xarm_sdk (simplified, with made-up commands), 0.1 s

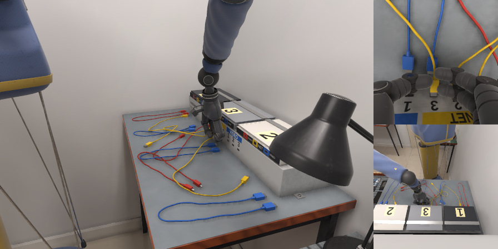R 642 -451 36, 20 2 -98, 44 89 11, 4, tips 0 -17 159, 15 7 160, -15 13 160. Camera -112 -1038 464, 66 66 -36, 70 -71 -1
arm.set_servo_cartesian([642.1, -450.8, 36.0, 173.4, 9.8, 152.8])
arm.set_gripper_position(22)
arm.move_thumb(0.0, -16.6, 159.0)
arm.move_index(15.2, 6.5, 160.1)
arm.move_middle(-15.2, 13.3, 160.4)

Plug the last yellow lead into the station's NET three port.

arm.set_servo_cartesian([644.4, -452.0, 35.3, 173.3, 9.9, 152.8])
arm.set_gripper_position(0)
arm.move_thumb(0.0, 8.2, 140.7)
arm.move_index(15.2, -13.7, 145.9)
arm.move_middle(-15.2, -8.8, 147.0)
